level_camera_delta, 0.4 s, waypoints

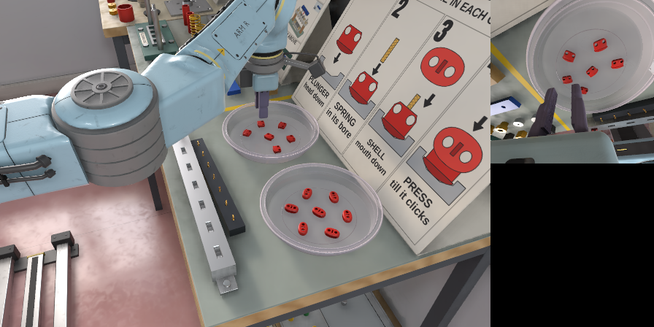R 25 401 607, 0 100 0, 17 0 -99, 24. Base. Camera 445, -1 66 75, 100 2 0

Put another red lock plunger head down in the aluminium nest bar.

R506528501500500500500 B500500500
